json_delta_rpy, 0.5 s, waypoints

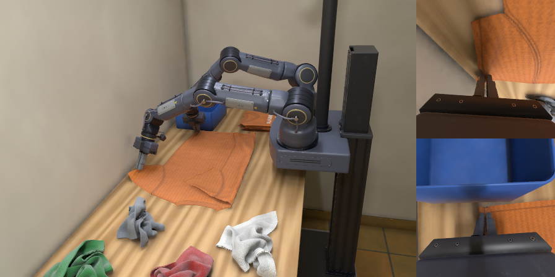R 598 -251 23, -1 -42 -91, -100 2 0, 4. L 719 218 43, 24 41 -88, -86 51 0, 4. Base. Camera 26 1501 809, 26 -87 -41, -96 -26 -5

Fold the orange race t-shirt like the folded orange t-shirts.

{"right": {"position": {"x": -10.8, "y": 1.8, "z": 23.2}, "grip": 0.00}, "left": {"position": {"x": -27.4, "y": 0.9, "z": 69.1}, "rotation": {"roll": 2.4, "pitch": -0.2, "yaw": 7.4}, "grip": 0.05}}
